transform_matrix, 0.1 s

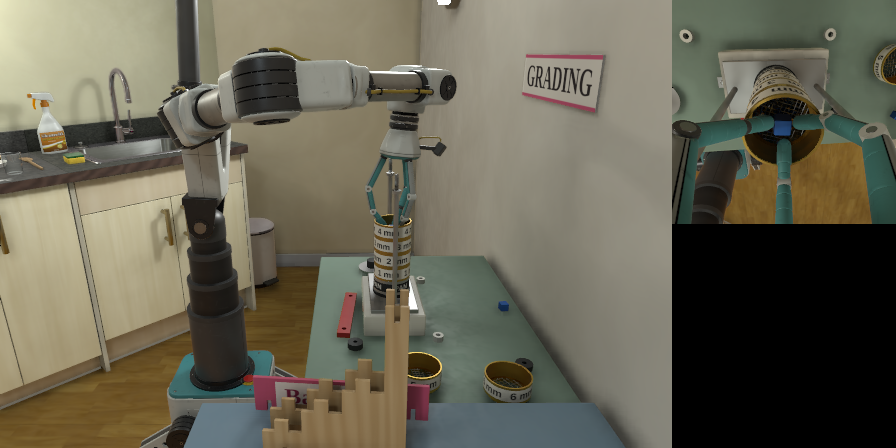R 479 -291 217, -11 -8 -99, -54 -83 13, 22, tips 0 -19 199, 15 9 199, -13 8 199. Base. Camera 355 -1303 569, 0 95 -33, 100 -1 -2
matrix: 0.834 -0.540 -0.114 0.479 -0.550 -0.831 -0.082 -0.291 -0.051 0.131 -0.990 0.217; gripper: 0.022; thumb: 0.000 -0.019 0.199; index: 0.015 0.009 0.199; middle: -0.013 0.008 0.199
base: 0.000 0.000 0.000

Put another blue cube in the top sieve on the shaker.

matrix: 0.834 -0.540 -0.114 0.480 -0.550 -0.831 -0.082 -0.291 -0.051 0.131 -0.990 0.222; gripper: 0.026; index: 0.017 0.010 0.199; middle: -0.016 0.010 0.199
